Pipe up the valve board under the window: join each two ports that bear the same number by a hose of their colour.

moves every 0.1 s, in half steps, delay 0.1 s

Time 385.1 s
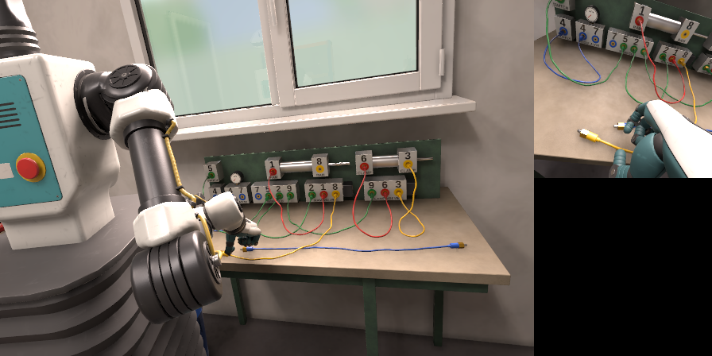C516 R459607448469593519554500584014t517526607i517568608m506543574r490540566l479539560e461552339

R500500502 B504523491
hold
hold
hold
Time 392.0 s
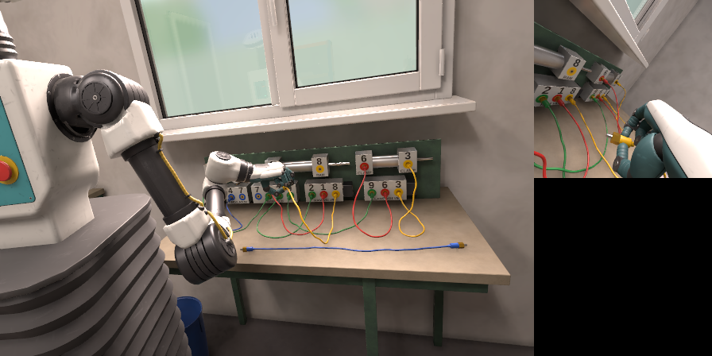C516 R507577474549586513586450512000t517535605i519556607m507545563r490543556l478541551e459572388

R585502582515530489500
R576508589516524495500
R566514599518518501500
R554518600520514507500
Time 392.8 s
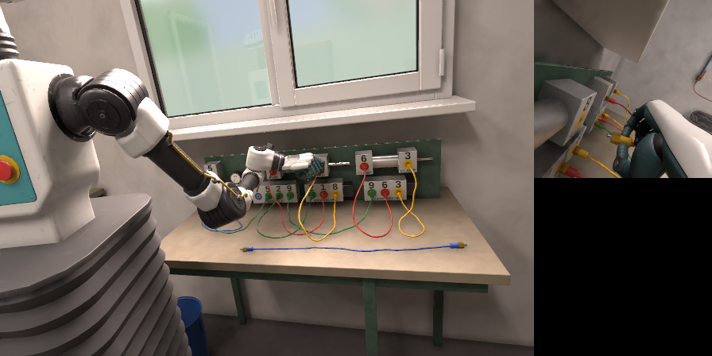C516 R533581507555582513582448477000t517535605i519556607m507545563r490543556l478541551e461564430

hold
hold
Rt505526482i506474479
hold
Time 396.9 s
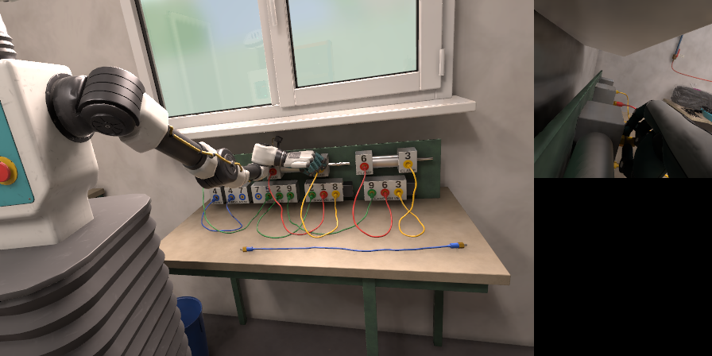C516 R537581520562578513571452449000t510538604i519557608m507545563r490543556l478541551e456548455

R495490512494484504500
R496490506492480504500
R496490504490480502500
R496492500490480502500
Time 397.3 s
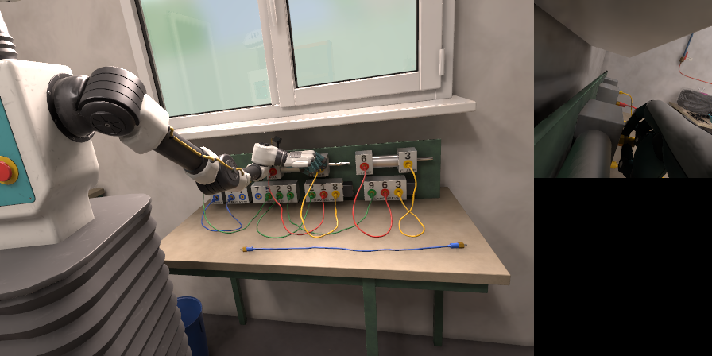C516 R537581520559579515576452456000t511538604i519558608m507545563r490543556l478541551e457552450

R498492498490480502500
R498492498494486502500
Rt507524482
hold
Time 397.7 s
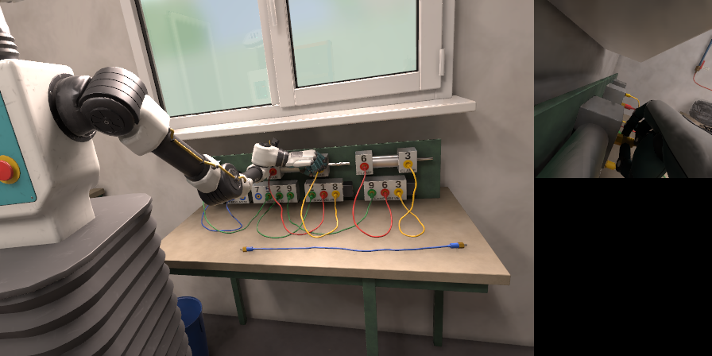C516 R537581519557581517580450468000t514537605i519558608m507545563r490543556l478541551e459556444

hold
R496492498500500500500
R496492494
hold
hold
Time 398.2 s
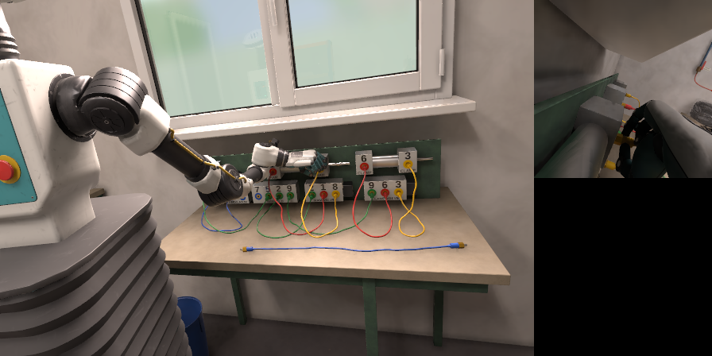C516 R537581519556581517581450469000t514537605i519558608m507545563r490543556l478541551e459556444

hold
R498494496
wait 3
Rt504516490i504482488
Rt501503499i501496499
Rt500498500i500501500
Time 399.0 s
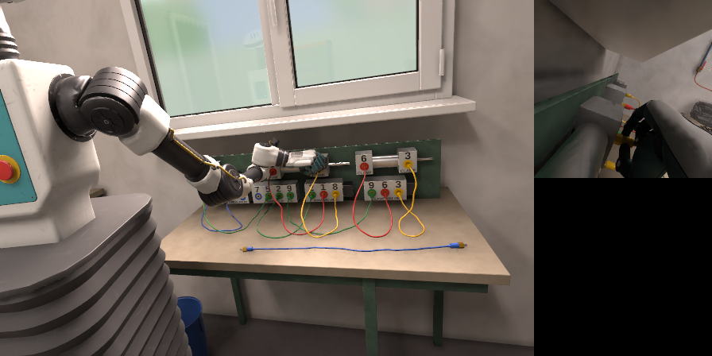C516 R537581519556581517581450469000t514537605i519557608m507545563r490543556l478541551e459556444

Rt500497500i500503500
Rt500494500i499508499m500500502r500499501l500499501
R498496498t502490501i499510498m500499506r500499502l500499504
Rt503492501i499507499r500498506l500499503
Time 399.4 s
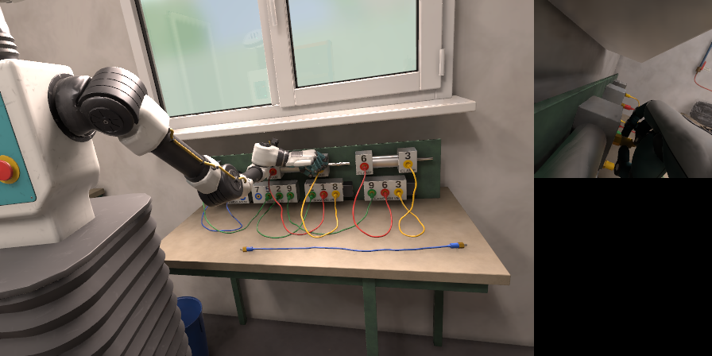C516 R537581519556581517581450469006t514532606i518562609m507545563r490543556l478541551e459556444

Rt502497500i499502500m500500506r500499504l501499506
R494492498t501501500m500500506r500497504
R492482496502502500500r500498503l501499504
R484472489t501501500r500499503
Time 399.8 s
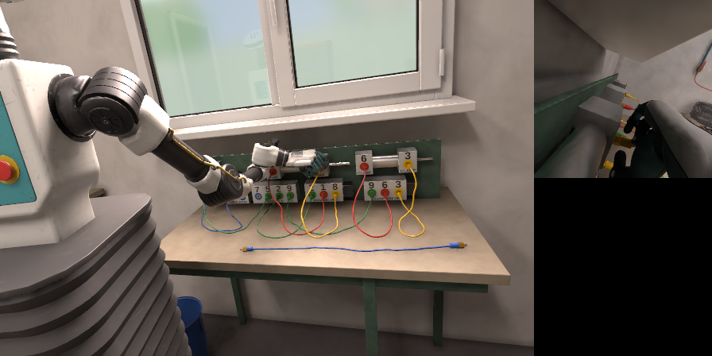C516 R537581519556581517581450469016t516525606i517568608m507544570r490541561l478540557e459557444

R475464479500502500500
R464470460494496502500
R455490434488488501500r500501501
R450510416486476501500r500501501
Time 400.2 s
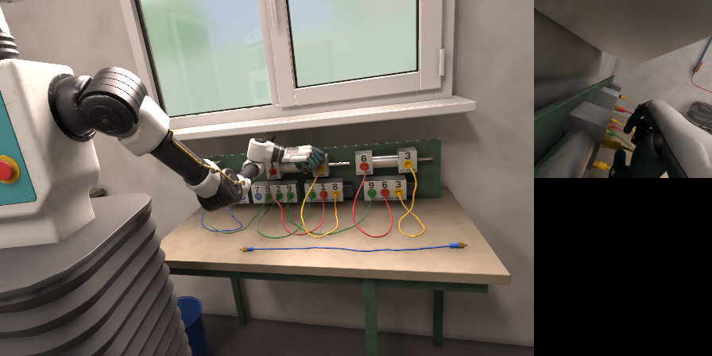C516 R533576515556581516581450469014t517526606i517568608m507544574r490539564l479539559e459560440

R450520416494460502500r500501501
R449522424502448502500
R443536419502440506500
R436552413497440512500
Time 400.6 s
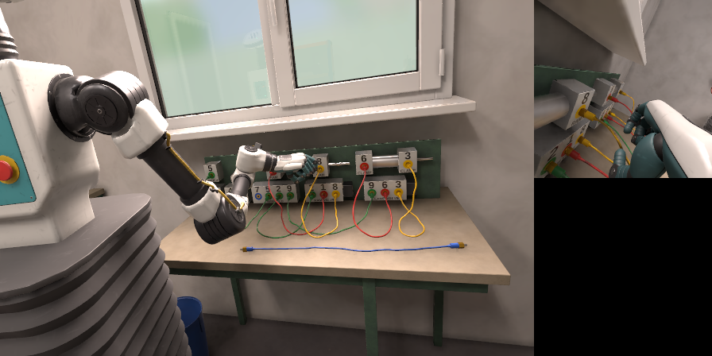C516 R523579500550583525586450492014t517527606i517568608m507544574r490540566l479539559e462570413

R432564407489442518500
R430566407485446519500
R424562411481446521500
R414558414479444523500
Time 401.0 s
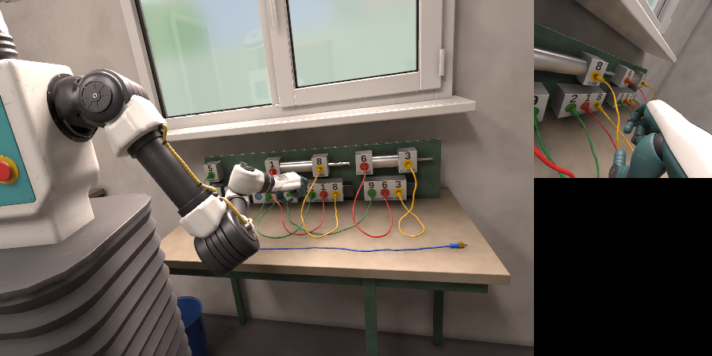C516 R512589486532587536587458524014t517527606i517568608m507544574r490540566l479539559e472564378

R403548422481446527500
R395542427483446531500
R391532433487450533500
R391524437486454535500
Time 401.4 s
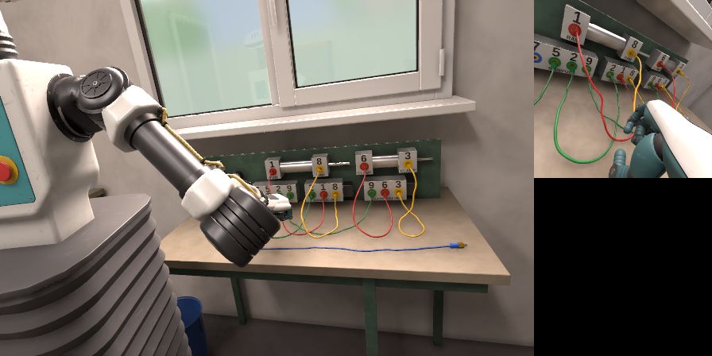C516 R490602467501595531575479563014t517527606i517568608m507544574r490540566l479539559e483545359

R404516446489462532500
R430508461491474526500
R459502480495486514500
R482500495498494506500
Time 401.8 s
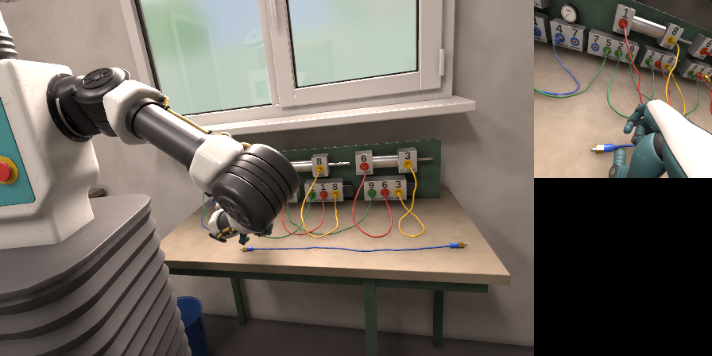C516 R471605455474594521559498581014t517527606i517568608m507544574r490540566l479539559e491530355

hold
hold
hold
hold
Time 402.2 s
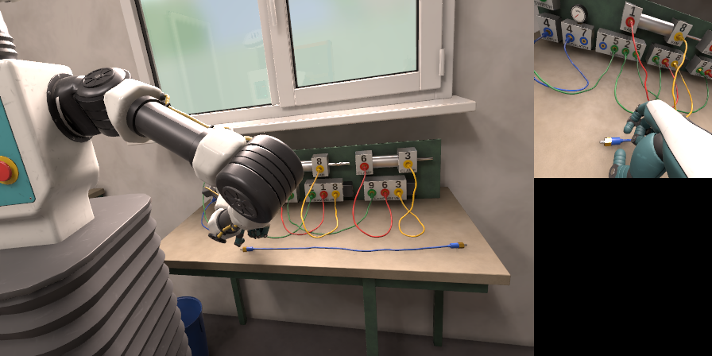C516 R469605454471594519557501582014t517527606i517568608m507544574r490540566l479539559e492528355

R500506506500492500500t500499500
R499514512500482500500
R499522516500472500500
R497526520502468502500
R497530520502464502500
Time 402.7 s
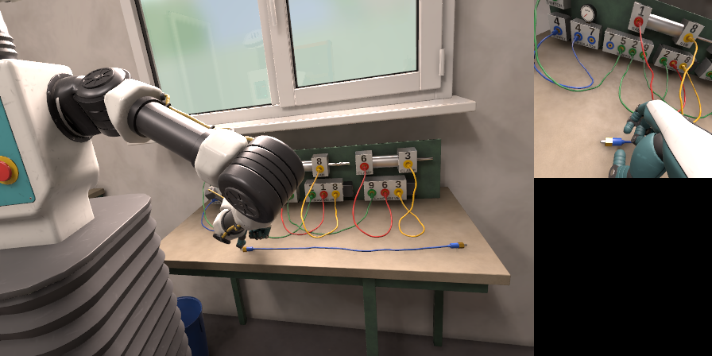C516 R469608456469594516548501588015t517526606i517568608m507544574r490540566l479539559e493529356

R499530520502466500500
R499528514502476500500
R498528508500488500500
R496522502
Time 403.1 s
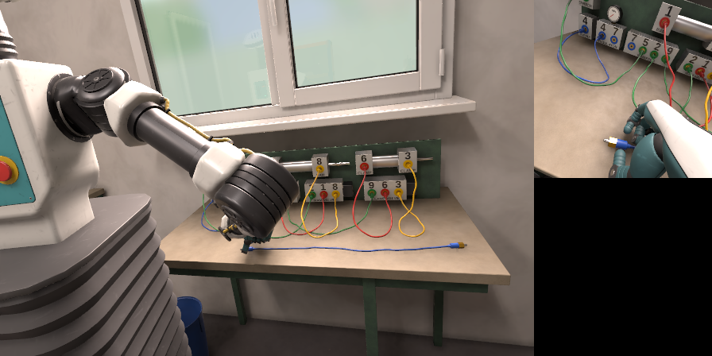C516 R469614459466593510528500596015t517526606i517568608m507544574r490540566l479539559e490536358

R496514502
R498506502
hold
Ri500501500
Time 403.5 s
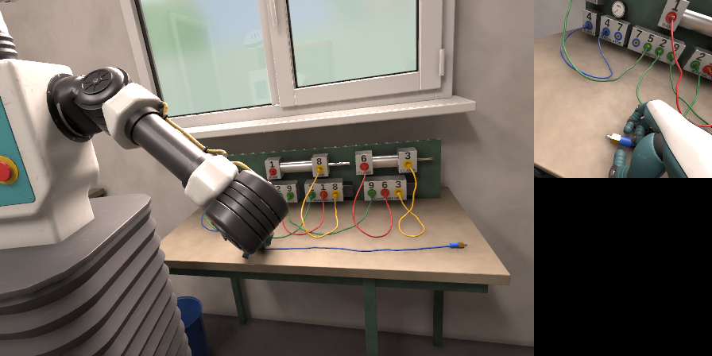C516 R469617459465593510527500596015t517526606i517567608m507544574r490540566l479539559e486541357

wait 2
Rt500505500i501495500
R498498500500498500500
hold
Ri500495500
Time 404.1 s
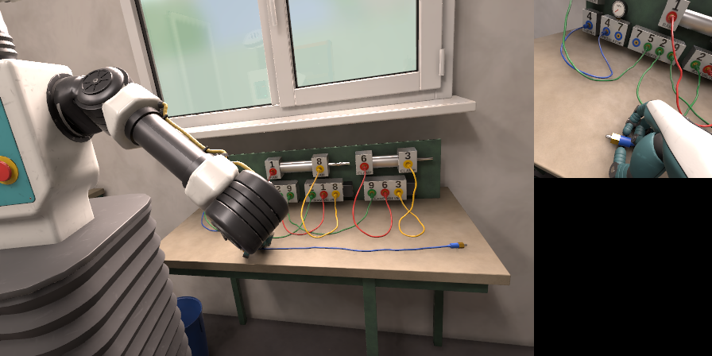C516 R469617459465593509526500597009t518529606i518564608m507544574r490540566l479539559e486541357

Rt499502500i500495500
Ri500495500
Rt500503500i501495500
Rt500504500i501495500
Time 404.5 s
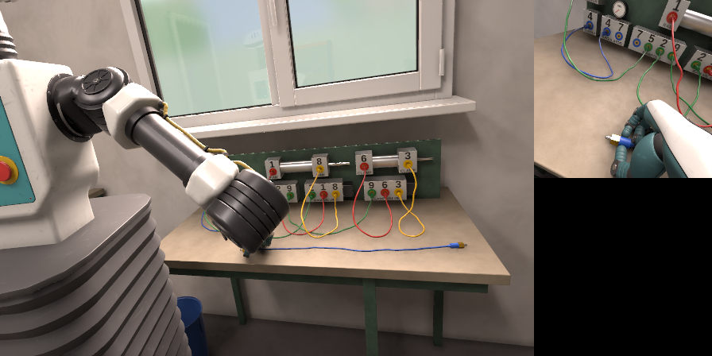C516 R469617459465593509526500597004t517532606i518558608m507544574r490540566l479539559e486540357

Rt501503499i501497498
Rt501511494i502489493m500500498r500501498l500501498
R498500502t502519488i503483487m500500497r500500497l500500497
Rt502516491i503485490m500500497l501500497
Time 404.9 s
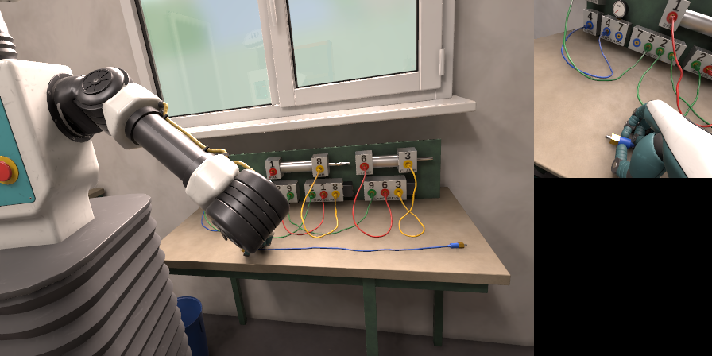C516 R469618459465593509526500597001t518534606i519556607m507544573r490541564l479539558e486540357

Rt501511495i502490494m500500497r500500497l501501497
Rt501507496i501492496m500500497r500500497l501501498
Rm500500497l500500498
Rt501508496m500500497r500500497l500500498
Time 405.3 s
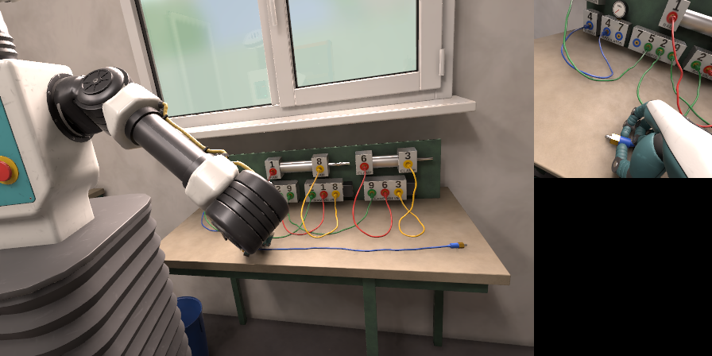C516 R469618459465593509526500597001t518534606i519557607m507544569r491540561l479540555e486541357

hold
Rm500500497r500501497l500501498
hold
R500498502
R500500504m500501498r499501499l500501499
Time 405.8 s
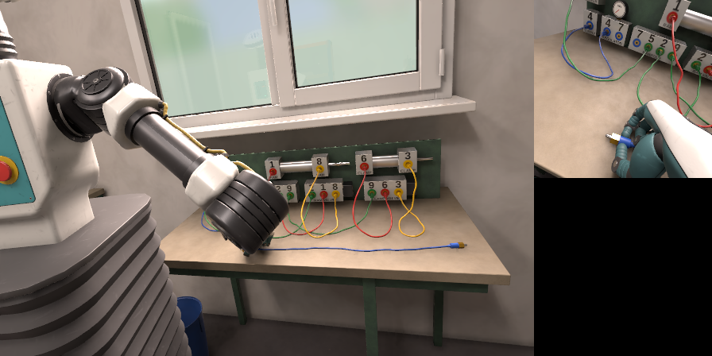C516 R469618459465593509526500597001t518534606i519557607m507544565r491541557l479541552e486541357

hold
R500500502
Rt500510494i502490494r500502499
Rt501512493i503488493
R498498502t502517490i504484489
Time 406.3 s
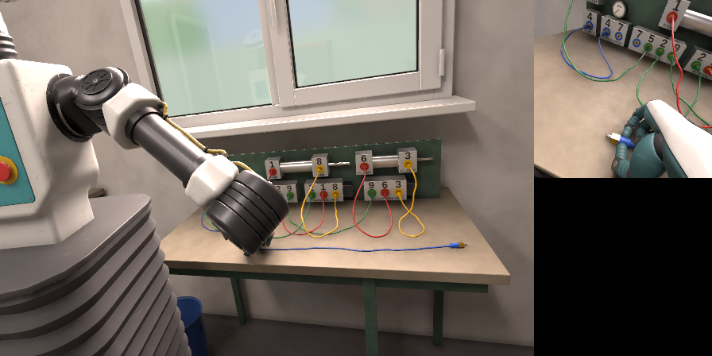C516 R469618459465593509526500597001t518534606i519557607m507545563r490542556l478542551e486541357

R496490504498502496500t502522485i505479484
R492480506496504494500t503525483i506477482
R486464509494508494500t502522486i505479485l500500499
R479452513494516496500t502517489i504483489m500501498r499501498l500501498
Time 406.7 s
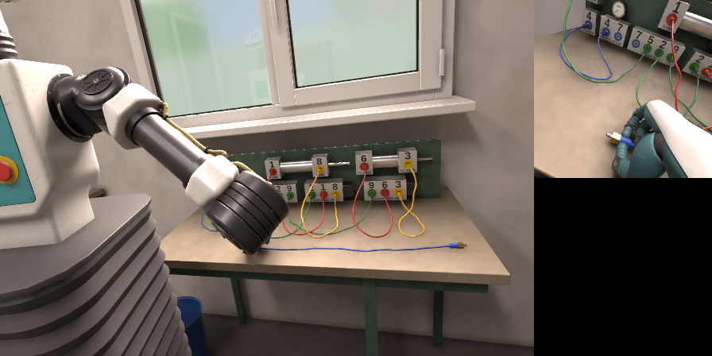C516 R469616460468594508527501596000t518535605i519556607m507545563r490543556l478542551e486541357

R467442519496526506500t501513492i503486492
R457440522497536520500t500510494i502489494
R451446524499540534500r500500501l500500501
R451454526500542544500
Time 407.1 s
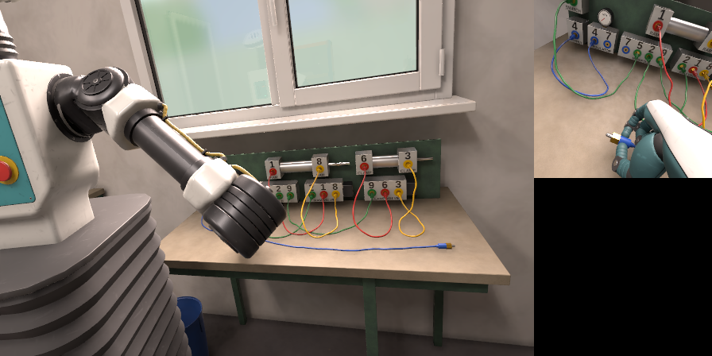C516 R462605463463592512545506589001t518535606i519557607m507546561r489544554l478543549e485542357

R451462528500542548500t501510494m500500501
R451464528498540550500
R451466528498536552500
R453468526498534552500
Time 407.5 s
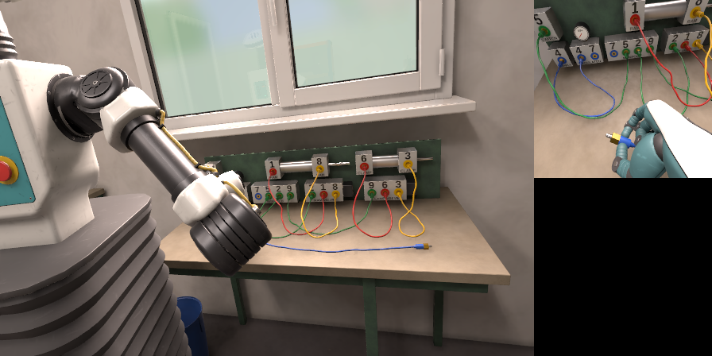C516 R452597468440576526563524574001t518535606i519557607m507546562r490544555l477543550e478549357

R461474522498528544500
R471478519497520532500
R483488511497510518500
hold
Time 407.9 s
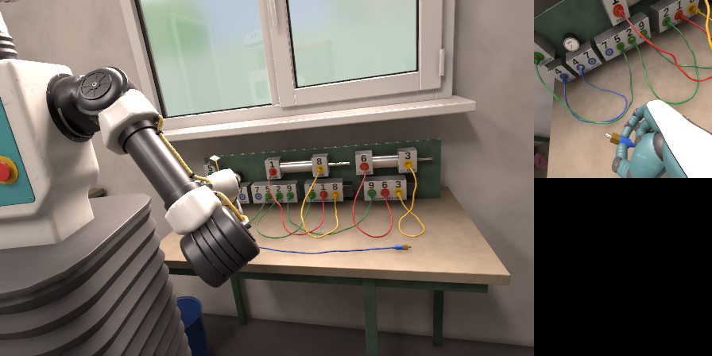C516 R445592472428560536566542563002t518535606i519557607m507546562r490544555l477543550e473554359

hold
hold
B501503500
B504513501
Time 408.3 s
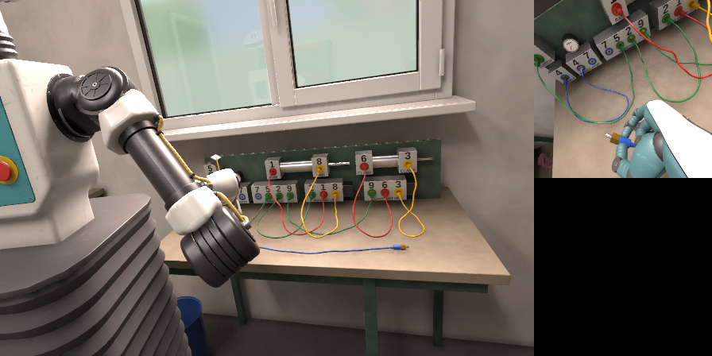C516 R445592473427557536565544562002t518535606i519557607m507546562r490544555l477543550e473554359

B507528501
B510542501
B513552501
B515558501
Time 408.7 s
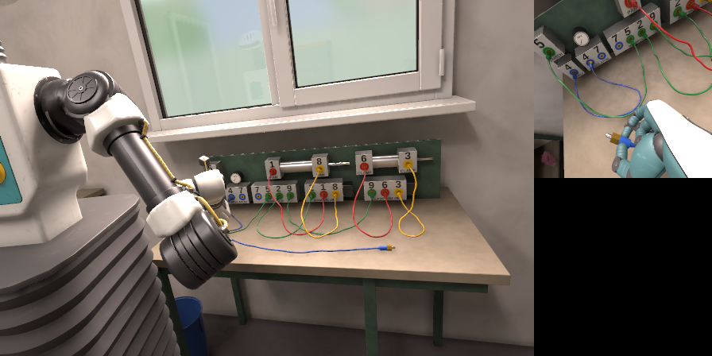C516 R432591477427557536565544562002t518535606i519557607m507546562r490544555l477543550e462556362

B515558501
B514555502
B513548502
B510537501
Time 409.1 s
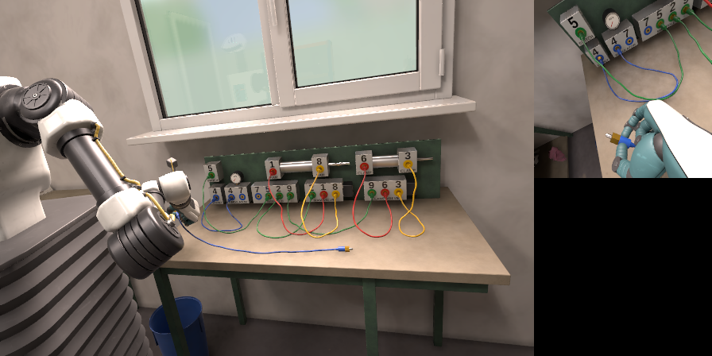C516 R407592485427558536565544562002t518535606i519557607m507546562r490544555l477543550e439555370

B506524500
hold
hold
hold
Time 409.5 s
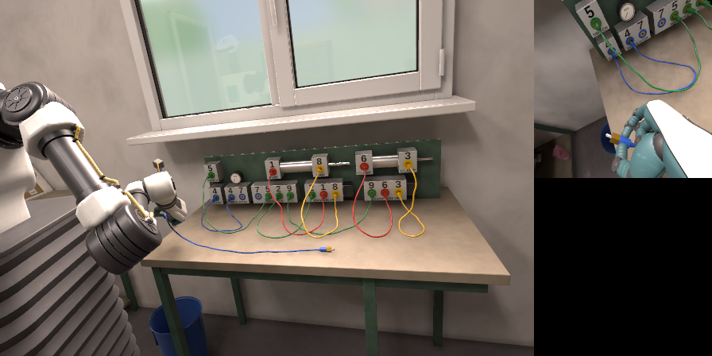C516 R398592488427558536565544562002t518535606i519557607m507546562r490544555l477543550e429554374

hold
hold
hold
hold
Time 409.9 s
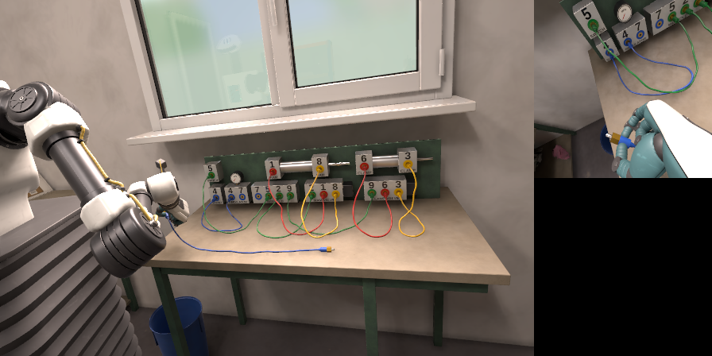C516 R400592487426558536565544562002t518535606i519557607m507546562r490544555l477543550e429554374

hold
hold
R498498502
hold
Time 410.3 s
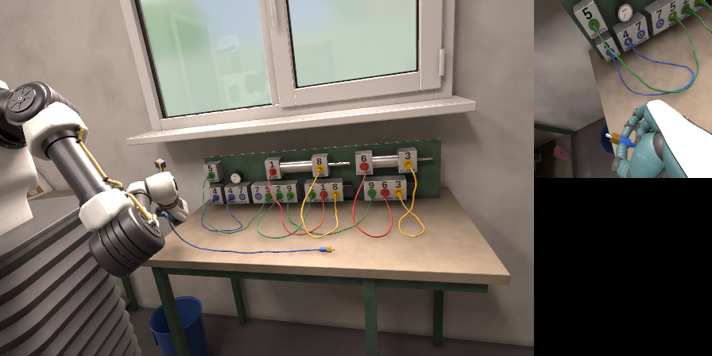C516 R400592487426558536565544562002t518535606i519557607m507546562r490544555l477543550e429554374

hold
hold
R518496507497504486500
R540492512491508472500
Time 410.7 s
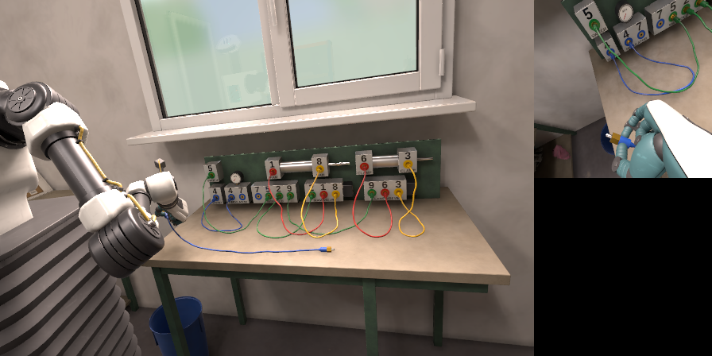C516 R400591487427558536565544562002t518535606i519557607m507546562r490544555l477543550e429555374

R565486517486516459500
R581482518484522453500t501512493i503487492m500499501r500499500l501499500
R591480518484530455500t501515491i503484490
R593482520484534459500t502518489i504482487
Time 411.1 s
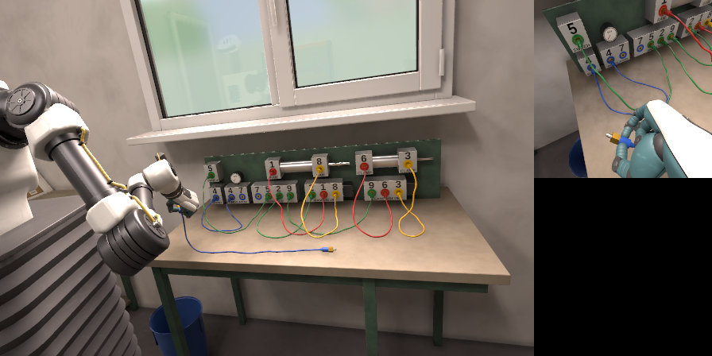C516 R414590490449578537581529551001t518535606i519557607m507545562r490543556l478542551e429558379

R593488526485540467500t502520487i505480485
R591496534485542475500t503523484i505478483
R586508546487546485500t503525482i506476481
R582518558488544491500
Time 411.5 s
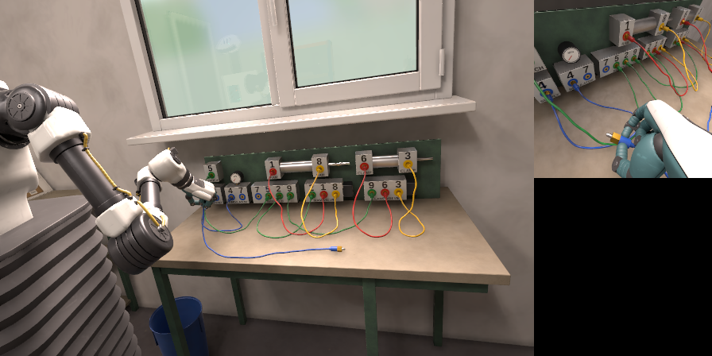C516 R433589495476589538596516525000t518535605i519556607m507545563r490543556l478542551e425565391

R569530567492542500500
R559538575494538508500
R546542582495534514500
R540542588497532516500
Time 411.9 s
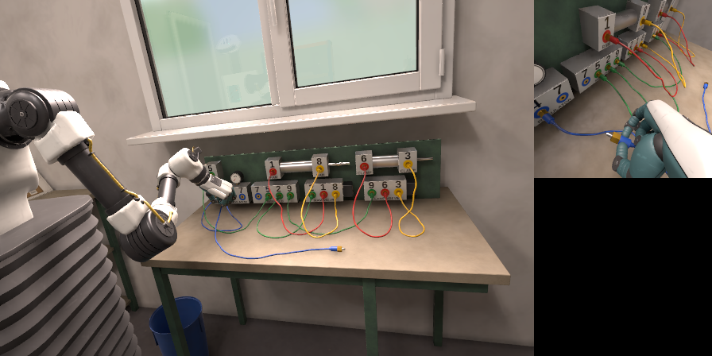C516 R447595509484591538598518497000t518536605i519557607m507545563r490543556l478542550e420570411

R530542589497530516500
R524538587497526518500
R511532575499520518500
R502526554499516514500
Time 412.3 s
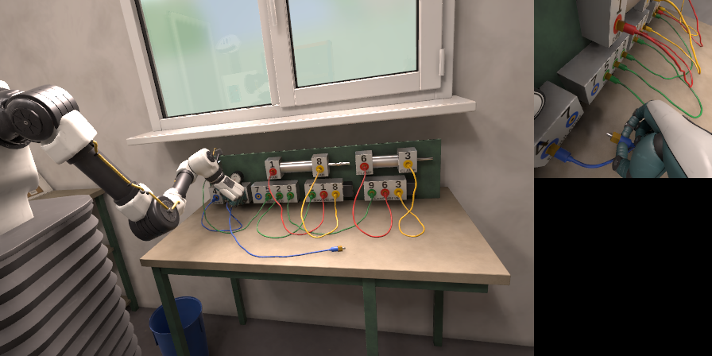C516 R453604526481590540593530479000t518536605i519557607m507545563r490543556l478542551e415569433

R497514528500508508500
hold
Rt502521486i505479484m500501499r500501500
Rt501517489i504482487m500501498r500501498l500501499
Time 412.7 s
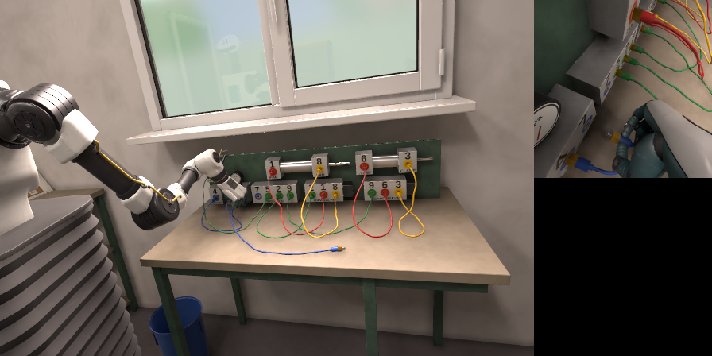C516 R453606532478589540590534474000t518536605i519557607m507545563r490543556l478542551e413566443

Rt501513492i503485491
Rt500509494i502488493
Rr500500501
R498496496t501510494m500500501l501499501
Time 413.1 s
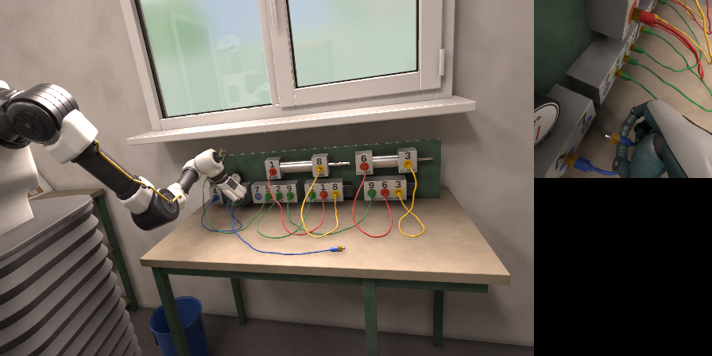C516 R453607531478589540590534474001t517535606i523556608m507546561r490544554l478543549e413566442

hold
R498496496
hold
hold
R509496488497494488500t505510494m500499501
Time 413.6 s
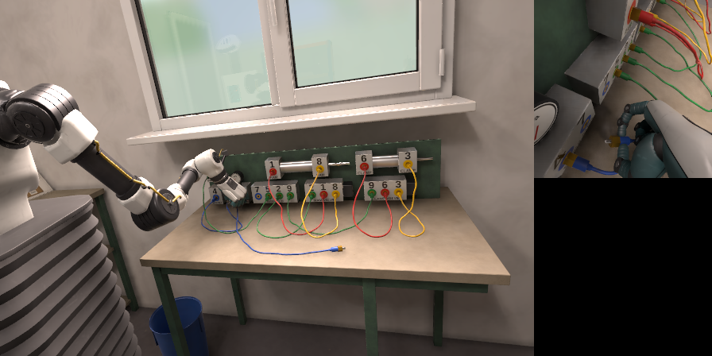C516 R453607531478589540590534474000t516535606i525555607m507546562r490544555l478542550e413567442

R521496475495488474500
R536498462492480460500
R542502456492478454500
R534516463492482462500t504512493i496488492
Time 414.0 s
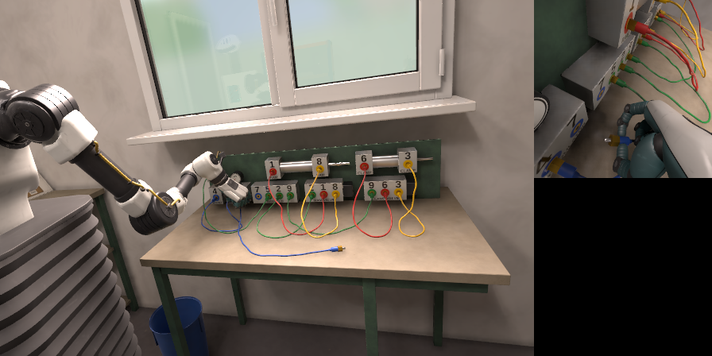C516 R457607527489593536596520480000t517535606i525555607m507545563r490544555l478542550e413568438

R519530477495488476500t505515491i497485490
R506538490499494488500t505511493i498488492
R502534496i501489494
R500526498t501511494i502490494
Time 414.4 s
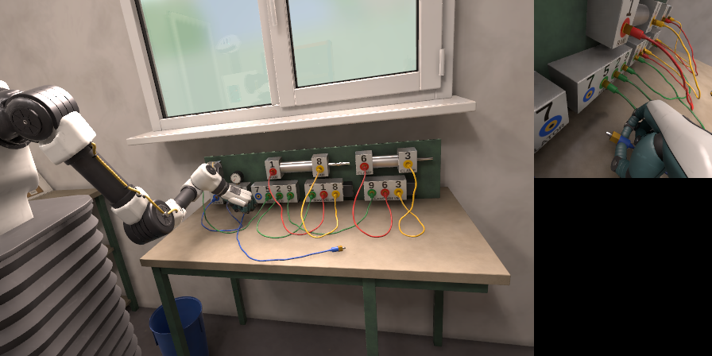C516 R463612522503595532599500489001t520535606i519556607m507545563r490544555l478542550e412571432

R498516498
R498508498
hold
hold
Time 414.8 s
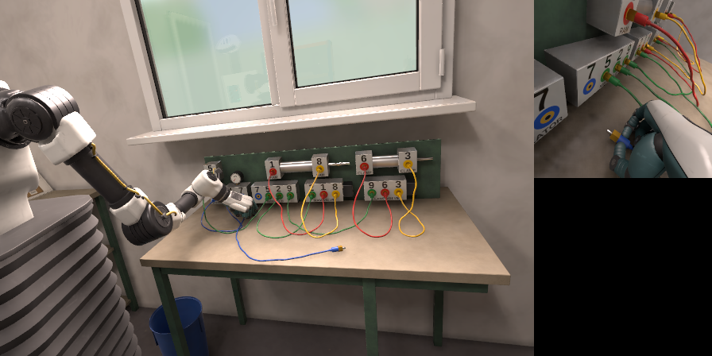C516 R463617522504595532599500489001t521535605i519557607m507545563r490544555l478542550e411571432

hold
Rt500508496i502492495
Rt500503499i501497499
Rt500499500i500501500
Rt500496501i499503500
